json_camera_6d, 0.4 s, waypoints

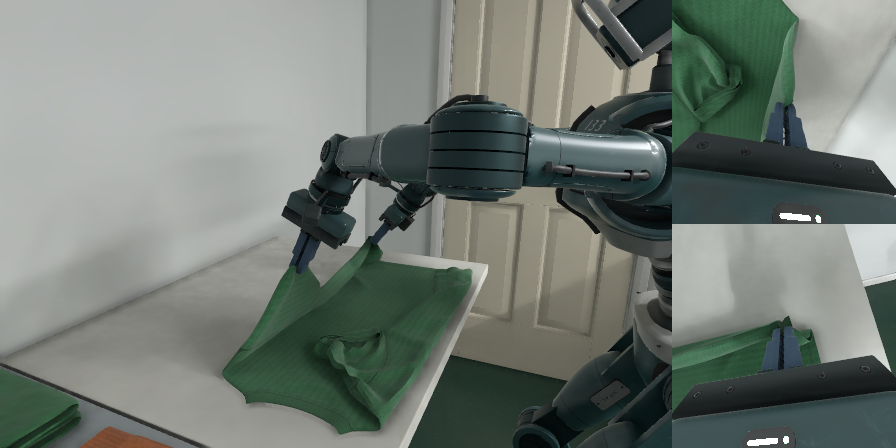R 109 41 1225, -54 70 47, 44 -23 86, 3. L -64 70 781, -38 84 40, -82 -50 29, 4. Base. Camera 1226, -1 -97 -24
{"right": {"position": [0.109, 0.041, 1.225], "rotation": [-0.713, -0.677, 0.183, 0.445, -0.234, 0.864], "gripper": 0.003}, "left": {"position": [-0.064, 0.070, 0.781], "rotation": [-0.441, 0.218, -0.871, -0.815, -0.503, 0.287], "gripper": 0.004}, "base": [0.000, 0.000, 0.000]}

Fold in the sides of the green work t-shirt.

{"right": {"position": [0.124, 0.054, 1.222], "rotation": [-0.656, -0.742, 0.138, 0.443, -0.231, 0.866], "gripper": 0.000}, "left": {"position": [-0.025, 0.103, 0.769], "rotation": [-0.440, 0.224, -0.870, -0.776, -0.583, 0.242], "gripper": 0.006}, "base": [0.000, 0.000, 0.000]}
